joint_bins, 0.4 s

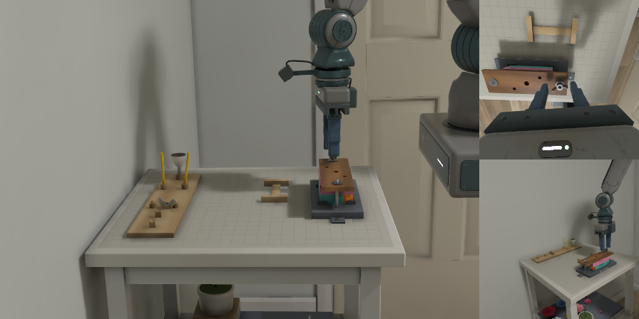R joints -20 18 4 135 -3 26 19, 380 139 907, 1 0 -100, 12 -99 0, 44. Torso joints 525. Base. Camera 439 1438 1242, 9 -96 -26, -100 -8 -4

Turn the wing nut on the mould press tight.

145 131 127 123 129 129 109 102 128 128 128 128
